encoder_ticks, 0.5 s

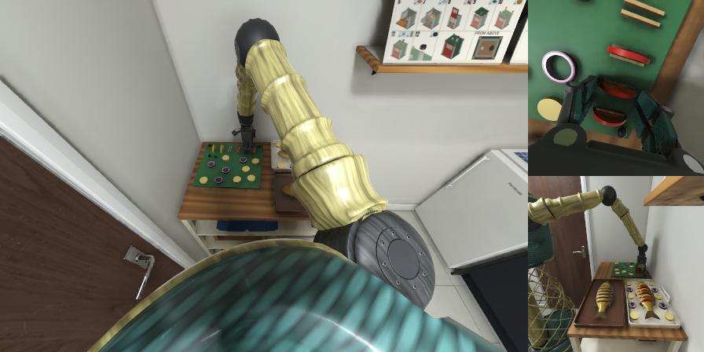R joints 111 18 -11 76 6 -34 -73, 817 -524 35, 1 0 -100, 73 -69 1, 68. Torso joints 826. Base. Head -40 51. Camera 109 -50 790, 49 -41 -77, -65 -76 0
3315,2258,1925,2909,2120,1659,1220,68,826,0,0,2048,1590,2623

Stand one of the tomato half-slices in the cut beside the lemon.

3315,2258,1925,2909,2120,1659,1220,55,826,0,0,2048,1590,2623
